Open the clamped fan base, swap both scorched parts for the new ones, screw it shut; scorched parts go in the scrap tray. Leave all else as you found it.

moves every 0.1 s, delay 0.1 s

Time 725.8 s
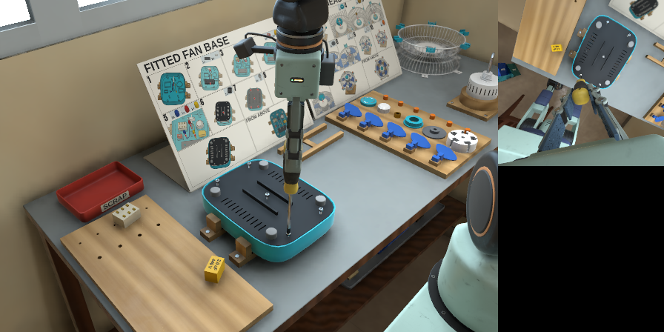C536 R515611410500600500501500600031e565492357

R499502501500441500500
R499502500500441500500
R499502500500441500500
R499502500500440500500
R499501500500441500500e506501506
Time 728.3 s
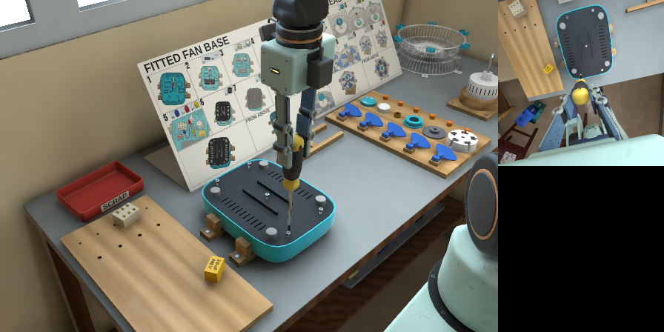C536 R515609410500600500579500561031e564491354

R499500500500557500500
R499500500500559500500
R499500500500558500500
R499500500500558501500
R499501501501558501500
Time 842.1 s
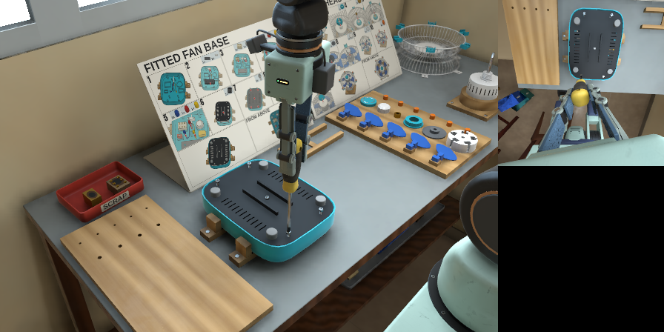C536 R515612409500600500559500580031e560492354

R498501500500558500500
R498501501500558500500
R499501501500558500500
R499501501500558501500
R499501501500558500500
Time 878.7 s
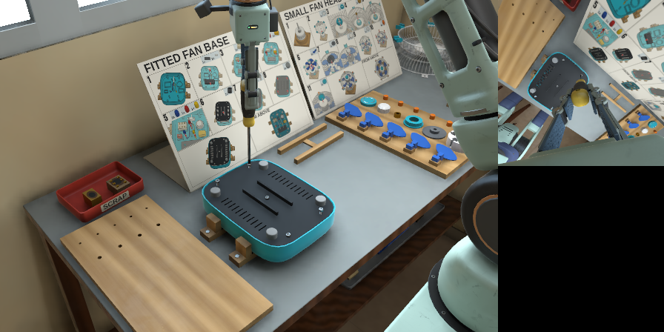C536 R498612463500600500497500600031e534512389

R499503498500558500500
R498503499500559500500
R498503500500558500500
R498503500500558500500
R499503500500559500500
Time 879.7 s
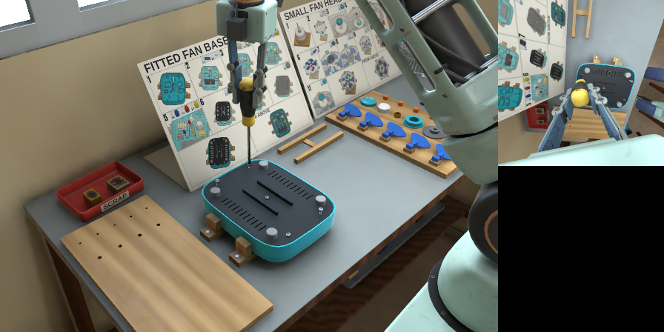C536 R496612463499600500584501446031e520516383

R500503501500559499500
R500503501500559499500e482512495
R501503501499559499500
R501502501499555499500
R501499500500535499500
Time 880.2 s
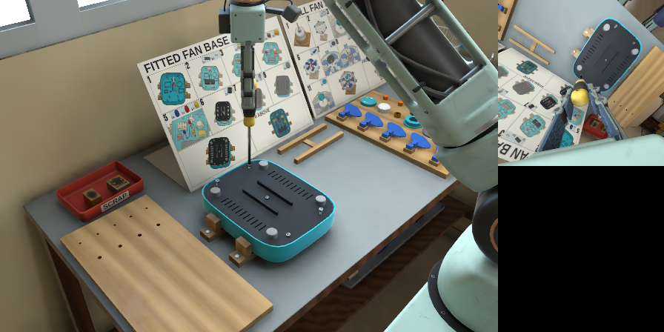C536 R496612464499600500493500400031e513521380

R500496499500509499500
R500495499500478499500
R500497499500455500500
R499499499500444500500e512492504
R499499499500443500500
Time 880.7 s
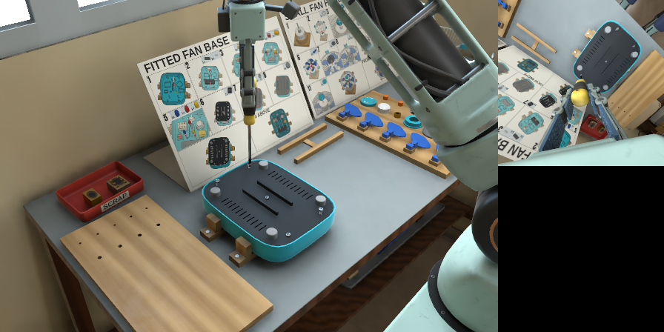C536 R496611464500600500517500401031e513520380

R499499499500442500500
R501499498499442500500
R501499498499442500500
R501499499500441501500
R501500499500443501500e511493504
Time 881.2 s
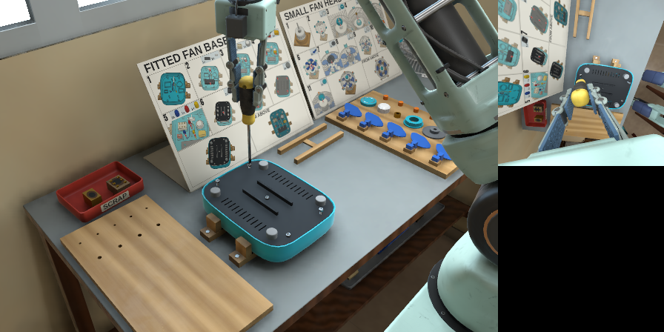C536 R496611463500600500595500470031e521516383

R502500499500443500500
R501500500500442500500
R502499500500442500500
R502499500500442500500
R501500500500442500500
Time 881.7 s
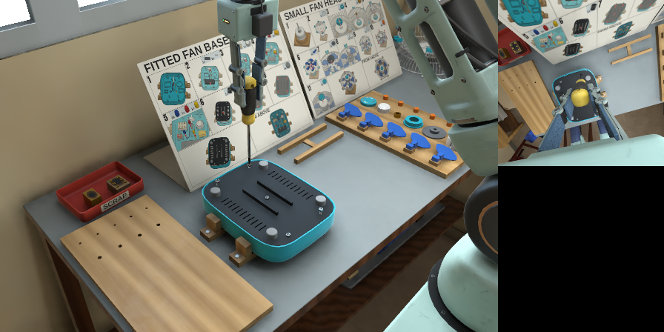C536 R497611463500600500572500569031e528513385

R501500501500442500500
R501499502500442500500
R501499502500441500500
R501500502500442500500e509499505
R500500502500442500500
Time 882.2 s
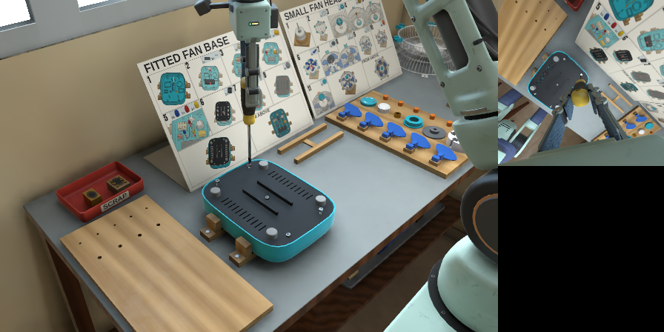C536 R498611463501600500472501596031e534512389

R499500501500442500500
R499501501500442500500
R499502502500447501500
R500504501500466501500
R500505500
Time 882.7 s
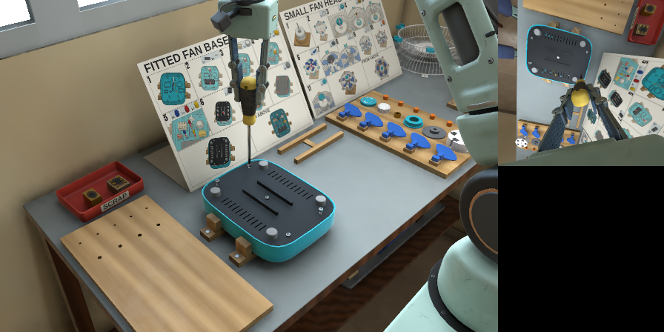C536 R498612464500600500403500524031e540512394

R500504499500498500500
hold
hold
R500502499500525500500
R500502499500549500500
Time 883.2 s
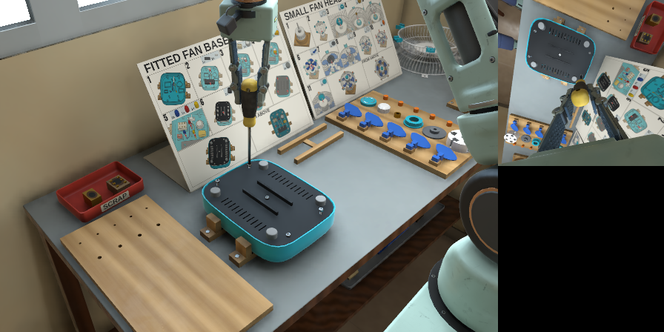C536 R498613464500600500406500535031e540512393

R500502498500558500500
R500502498500559500500
R499502498500558500500e485502491
R499502498500560500500
R498502498500559500500
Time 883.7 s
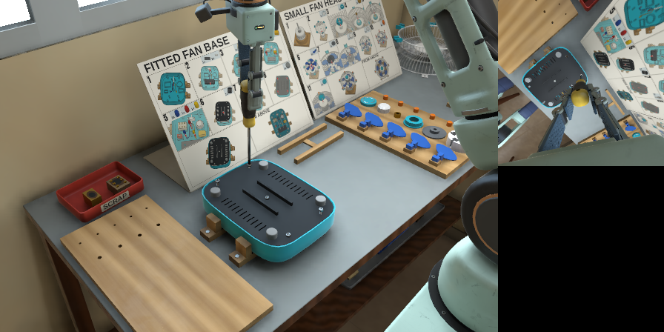C536 R498613463500600500486500599031e533512389

R499503499500558500500
R499503499499560500500
R498503499499560500500
R498503499500560500500
R498503499500559500500
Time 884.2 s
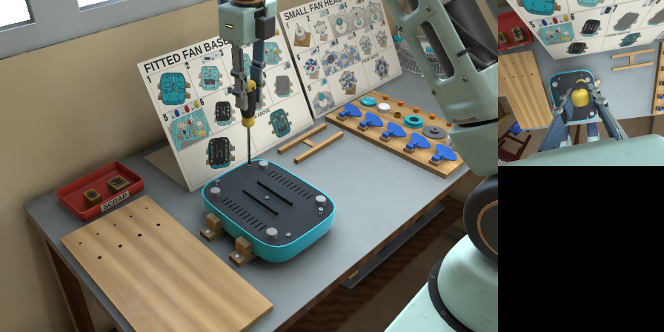C536 R497613463500600500574500567031e528513386

R499503500500559500500e484506493
R499503501500559500500
R499503501500560500500
R499503501500559500500
R499503501500559500500
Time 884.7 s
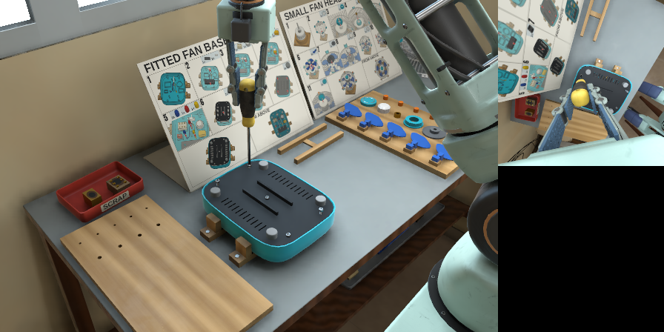C536 R496613463499600500594501466031e521516383

R499503501500560500500e482510494
R500503501500559499500
R500503501500560499500
R501503500500560499500
R501503500500556500500
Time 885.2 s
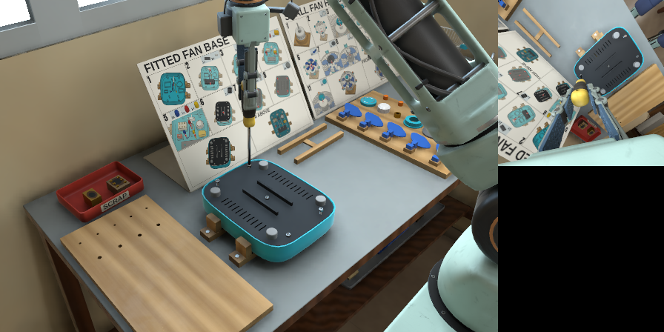C536 R496613464499600500514500401031e514520380

R501499500500535499500
R500496500499509499500
R500495499499479499500
R500497499500455500500
R499499499500444501500e511491503
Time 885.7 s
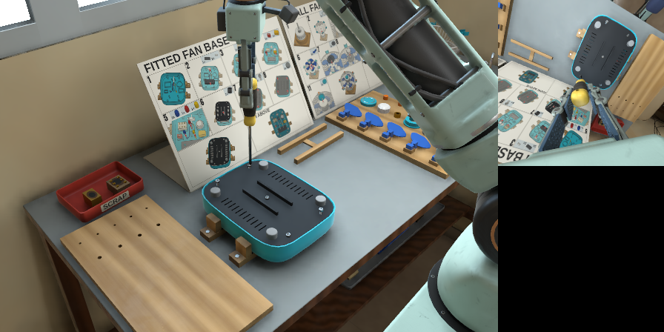C536 R496611464500600500496500400031e511522380

R499499499500443501500
R499499498500442500500
R500499498500443500500
R500499498500442500500
R501499499500442500500
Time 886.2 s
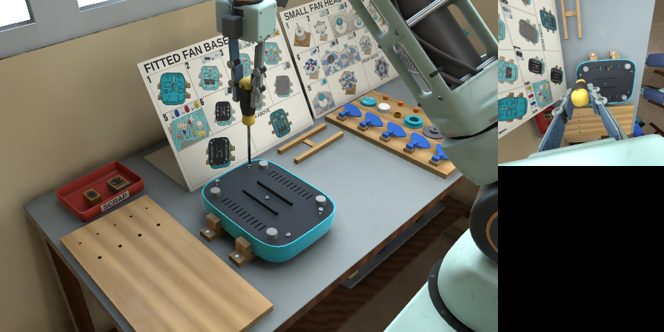C536 R496611463500600500586500449031e518517382

R502500499500443500500
R502500500500442500500
R501500500500441500500e511497505
R501499500500443500500
R501499500500442500500
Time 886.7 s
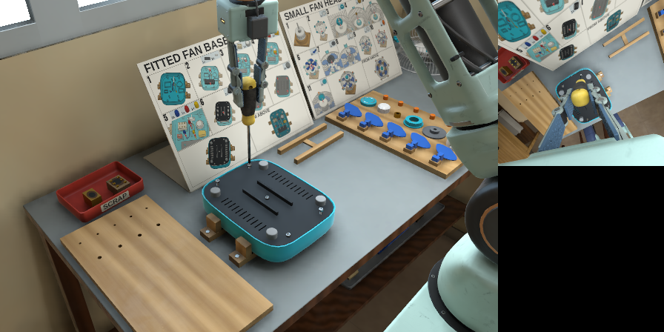C536 R497611463500600500585500553031e526514385

R502499500500442500500
R502500501500443500500
R501500501500443500500
R501500502500442500500
R500499502500442500500
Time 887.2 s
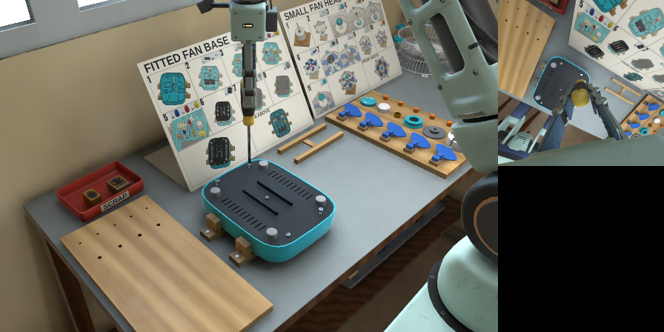C536 R498611463500600500493500600031e533512388

R500499501500443500500
R500500501500443500500e508499505
R500501502500442500500
R499502502500445500500
R499504501500465500500
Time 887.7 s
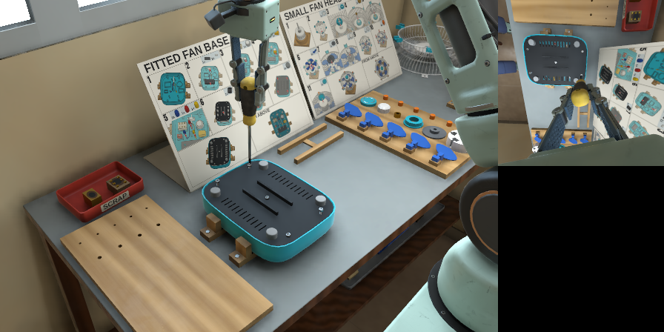C536 R498612464500600500409500541031e538512392

R500505500
R500504499
R500502500500500500500
hold
hold
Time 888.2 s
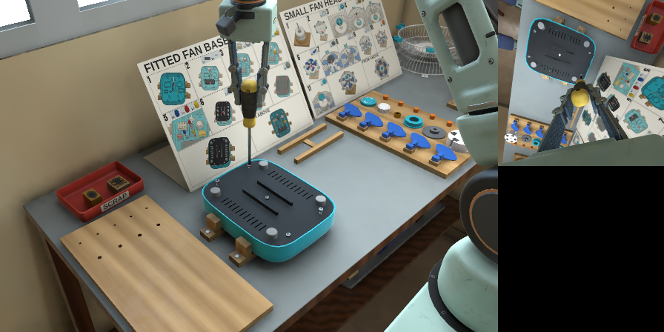C536 R497613464500600500402500522031e540512393

R501502499500524500500
R501502499500549500500
R501502498500559500500
R500502498500558500500
R499502498500558500500
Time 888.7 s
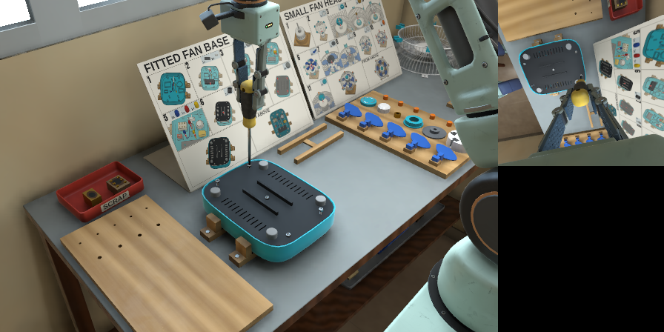C536 R498613464500600500438500578031e537512391

R498502499499558500500
R498503499499559500500e484504492
R498503499500559500500
R498503498500559500500
R498503499500559500500
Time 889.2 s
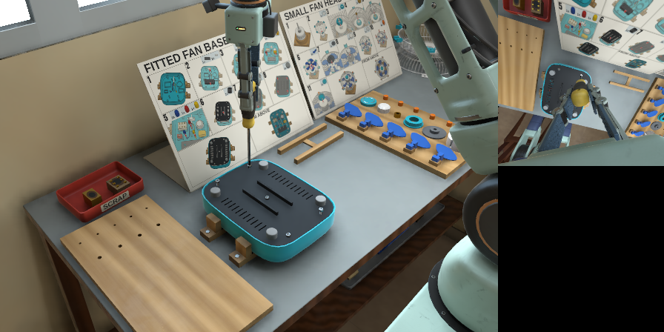C536 R497613463500600500540500592031e530513388

R498503500500558500500
R498503500500560500500
R498503500500559500500
R499503500500559500500
R499503501500559500500e483508493
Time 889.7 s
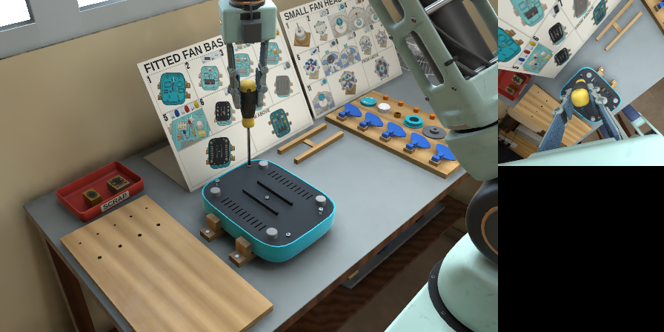C536 R497613463500600500600500509031e524515384

R499503501500560500500
R499503501500558499500
R499503501500559499500
R500504501500558500500
R500504501500559499500
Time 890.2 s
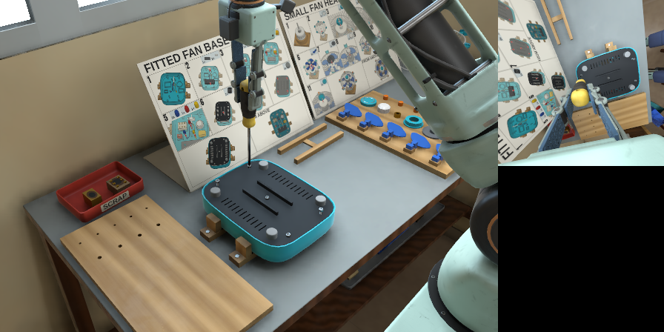C536 R496613464499600500554501416031e516519382

R500503501500559499500e482513494
R501503500500555499500
R501499500500536499500
R500496499500510499500
R500495499500479499500
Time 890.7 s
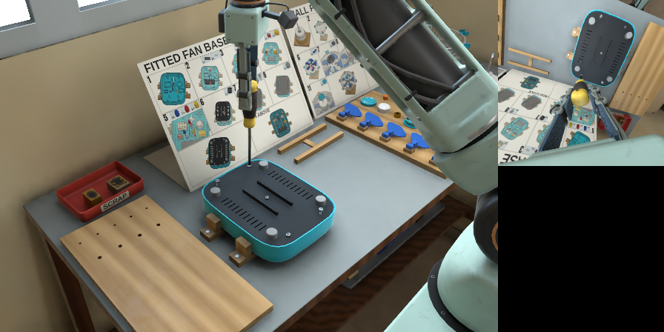C536 R496613464499600501473500404031e510523379

R499497499500454500500
R499499500500444500500
R499499499499443500500
R499499498500443500500e512492504
R500499499500442501500
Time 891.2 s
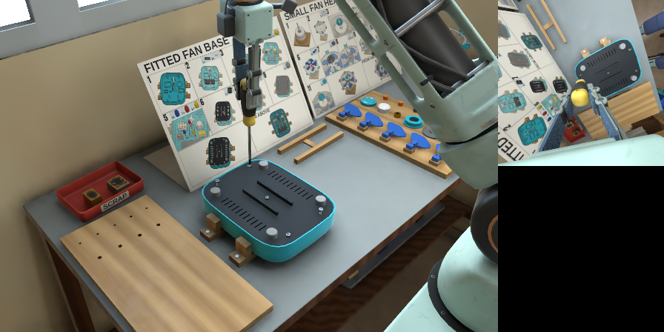C536 R496612464500600500557500418031e515519381

R500499498500442500500
R501499499500442500500
R501500499500443500500
R502500499500441500500
R502500499500441500500e511495505
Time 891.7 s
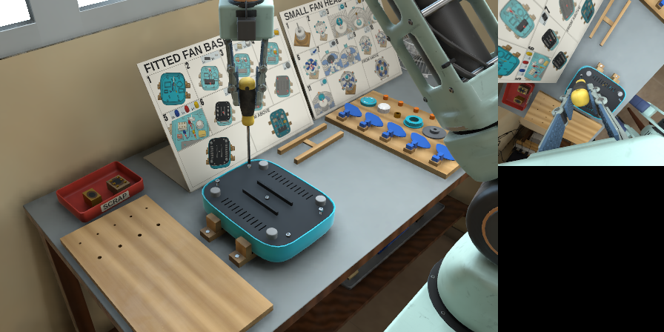C536 R496612463500600500599500511031e523515383

R502499500500442500500
R501499500500442500500
R502500501500442500500
R502500501500442500500
R501499501500441500500
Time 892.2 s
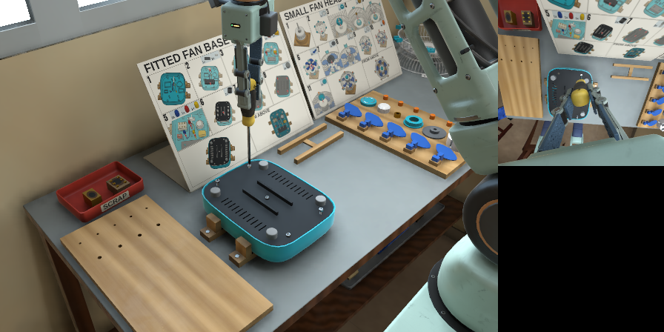C536 R498612463500600500536500593031e530512386

R501499501500442500500
R500500502500442500500
R500500502500443500500e508500506
R500500501500441500500
R499501501501442500500
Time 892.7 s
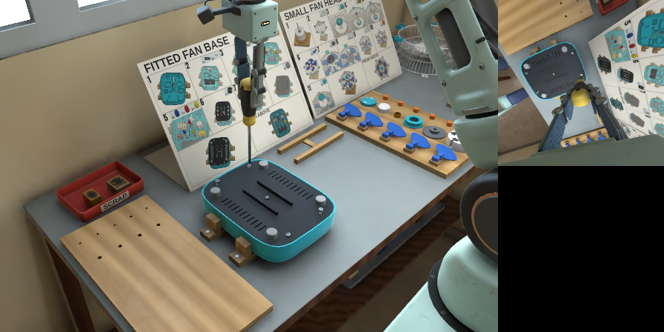C536 R498612464500600500434500575031e536512391

R500501502501447500500
R500504501500467500500
R500506500500487500500
hold
R500502500500500500500
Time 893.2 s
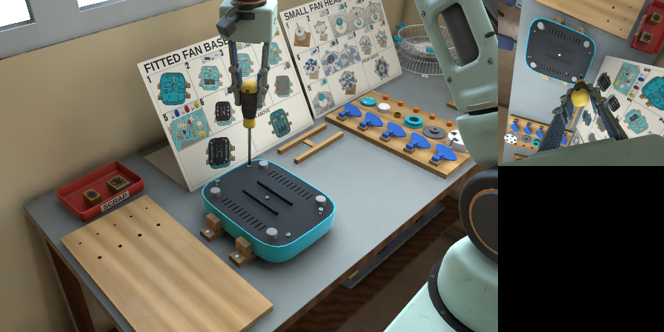C536 R497613464500600500402500522031e540512393

hold
hold
R500502500500524500500
R501502499500549500500
R500502498500559500500
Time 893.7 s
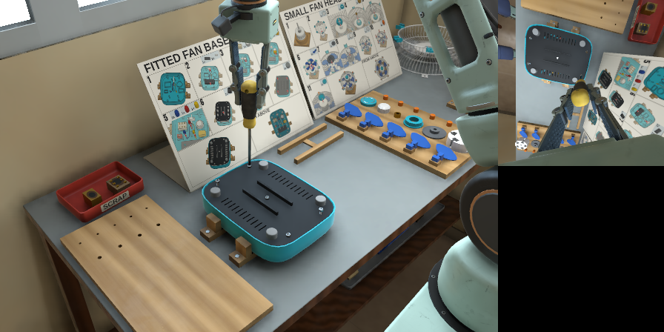C536 R498613464500600500411500545031e539512393

R499502498500558500500
R499503498500559500500e484502491
R499503498500560500500
R498503498500559500500
R498503499499560500500
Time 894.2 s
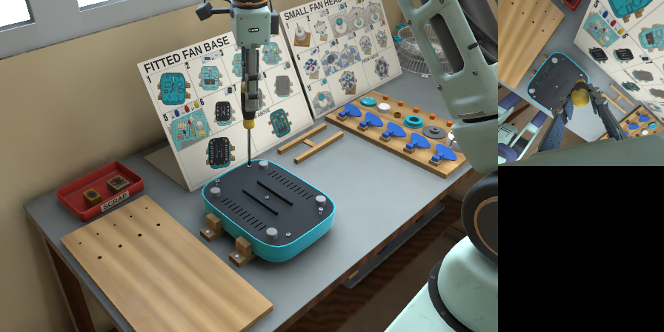C536 R498613463500600500497500600031e533512389

R498503500499558500500
R498503499500560500500
R498503499500559500500
R498503500500559500500
R498503500500559500500e483507493
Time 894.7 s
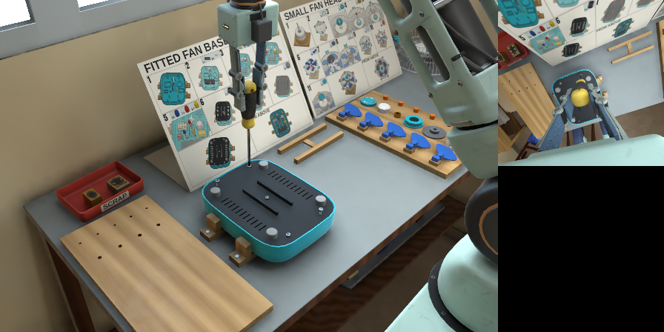C536 R497613463500600500587500550031e526514386

R498503500500559500500
R498503500500559500500
R499503501500560500500
R499503501500559500500
R499504501500559499500
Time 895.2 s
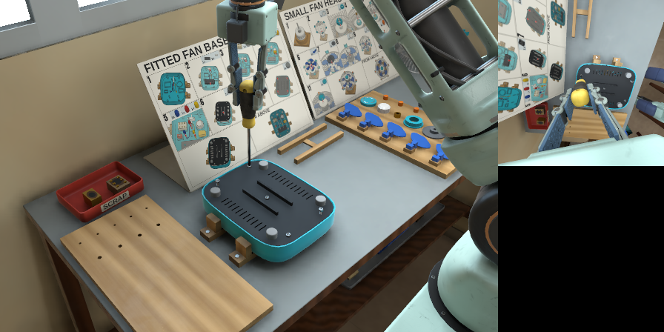C536 R496613464499600500578501438031e518518382

R500504501500559499500e482512494
R500504501500559500500e482512494
R501504500500560499500
R500503500500555499500
R500499500500535499500
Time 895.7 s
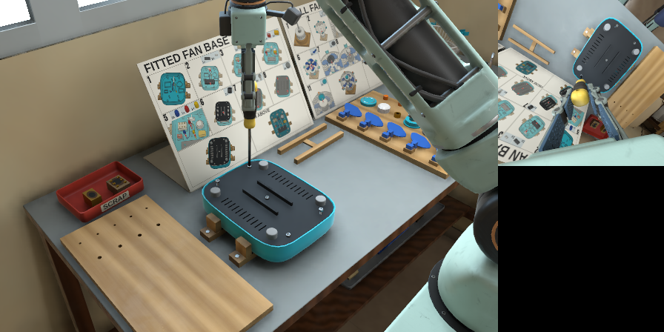C536 R497613464499600501492500400031e511522380

R500496500500509499500
R500495499500479499500
R499497499500455500500
R499499499500444500500
R499499499499442500500e512492505
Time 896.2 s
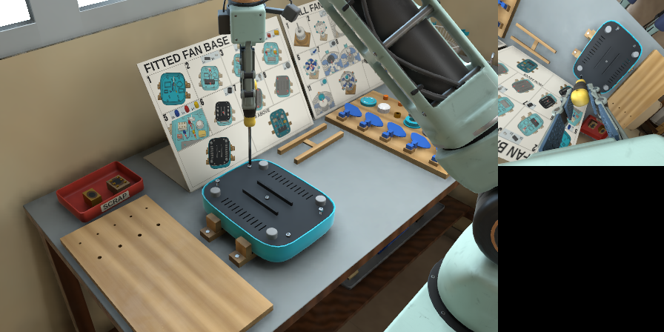C536 R496612464500600501517501402031e512521379

R499499499499443500500
R500500498500442501500
R501499498500442501500
R501499499500443500500
R501500499500442500500
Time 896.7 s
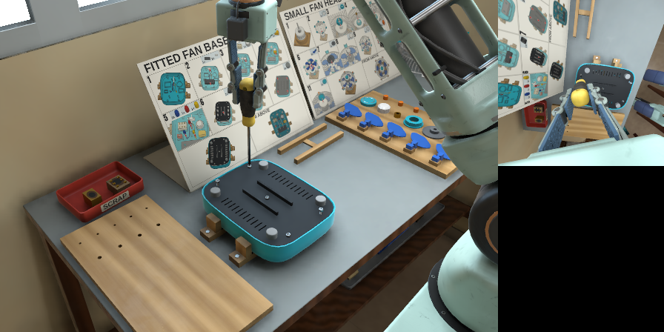C536 R496612463500600500595500469031e519516382

R501500499500443500500e511495504
R502499500500442500500
R501499500500441500500
R501499501500442500500
R502500500500442500500
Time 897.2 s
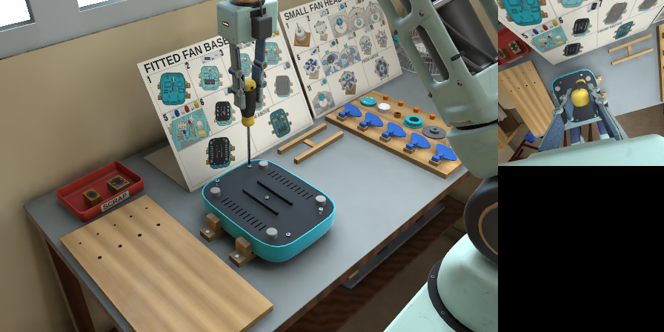C536 R497612463500600500572500569031e526514385

R501500501500442500500
R501499501500442500500
R501499501500442500500
R501500501500441500500e509498505
R500500502500443500500
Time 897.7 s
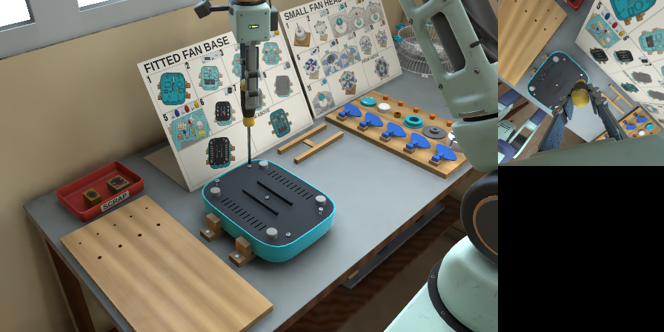C536 R498612463500600500473500596031e533512389

R500500502500441500500
R500501502500442500500
R499502501500446500500
R499504500500466500500
R500505500500488501500
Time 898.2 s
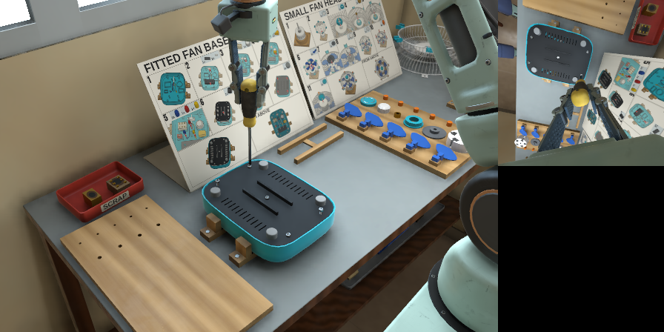C536 R497613464501600500403501524031e539512393

R500504500
R500502500500500500500
hold
hold
R501502500500525500500
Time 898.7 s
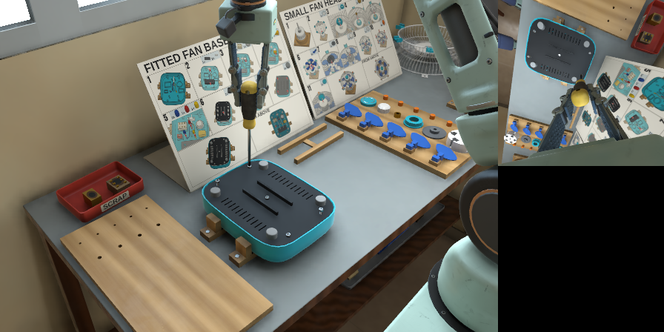C536 R497614464500600500402500522031e539512393

R501502499500549500500
R500502498500558500500
R499502498500560500500e484501490
R499502498500561500500
R498502498500560499500
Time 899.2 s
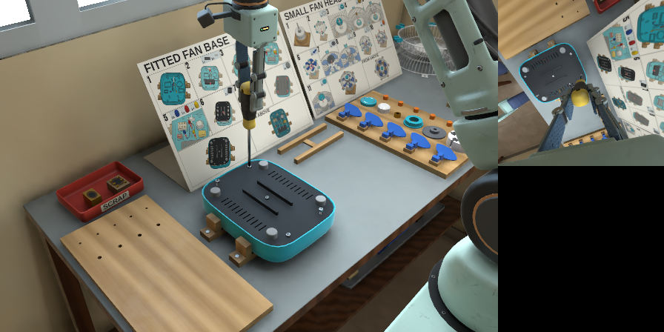C536 R498614464500600500457500590031e535512390

R498502499500560500500
R499503499499556500500
R499502499500536500500
R499502499500515500500
hold
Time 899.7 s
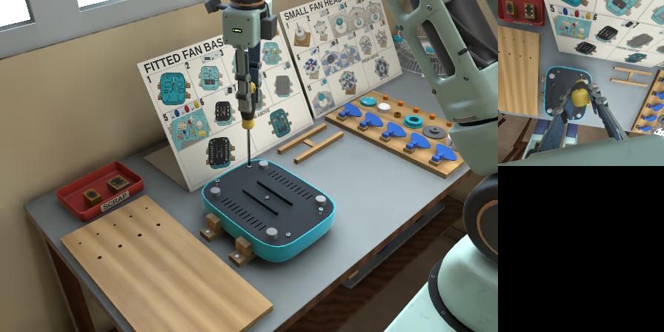C536 R497614463500600500541500591031e529513387

hold
R499502500500523500500
R499502499500543500500
R499502500500533500500
hold
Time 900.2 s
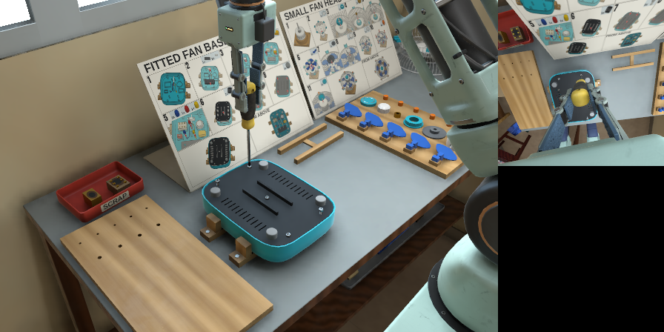C536 R497614463500600500570500571031e527514386

hold
hold
R500501500500497500500
R500500500500492500500
R500497500500493501500
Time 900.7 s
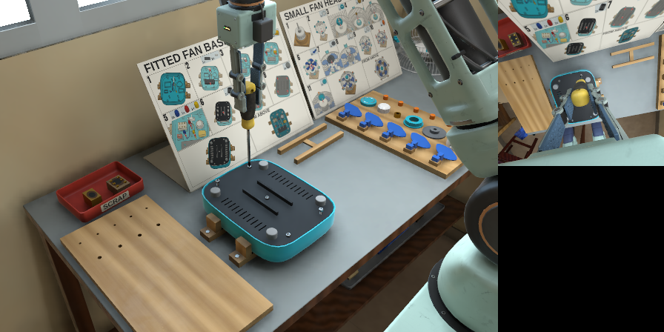C536 R497614463500600500571500571031e526514386

R500492500500496501500
R500486499500491500500
R498484498500482500500
R493489494500470500500
R487495489500459500500
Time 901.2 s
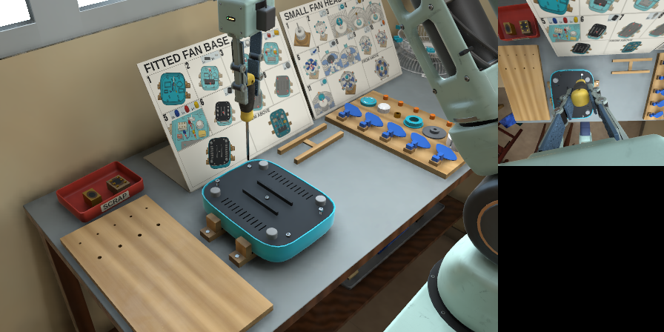C536 R496608462500600500552500585031e529512385

R484499485500451499500e501497495
R482499484500448500500
R481500483500446500500
R482500484500447500500
R483500484500450500500
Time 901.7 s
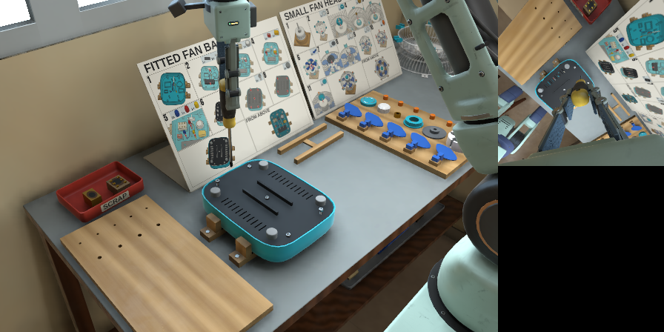C536 R486608453501600500453500588031e531510384

R485500486500455500500
R490501491500467501500
R494503495500478501500
R497504498500489500500
R499504499
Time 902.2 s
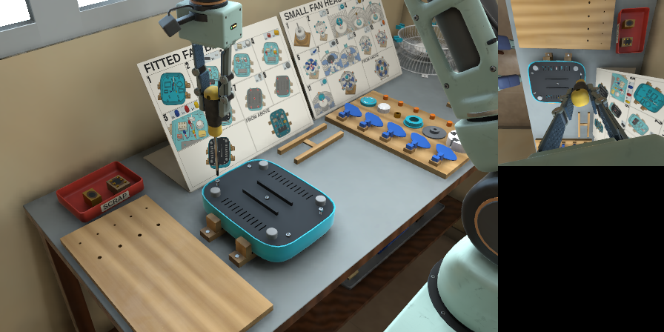C536 R481609449500600500414500551031e532509384

hold
R501501500500500500500
hold
hold
hold
R500502500
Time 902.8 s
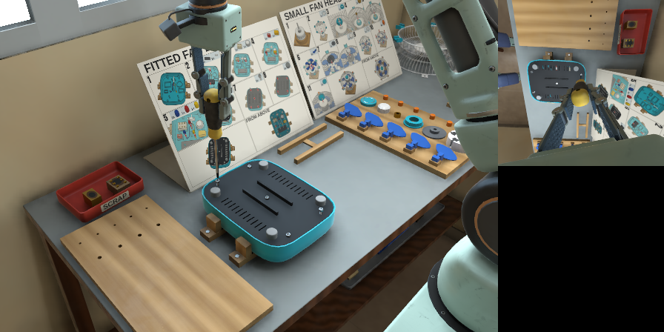C536 R481610449500600500414500551031e532510384

R500504500
R500506500
R500507500
R500505500
hold
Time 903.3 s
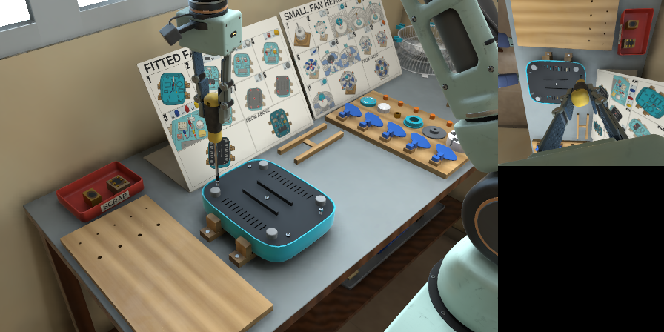C536 R481612449500600500414500551031e532510385

hold
R500503499500524500500
R500503499500548500500
R500503499500558500500
R499503499500557499500e486502490
R499503499500559500500
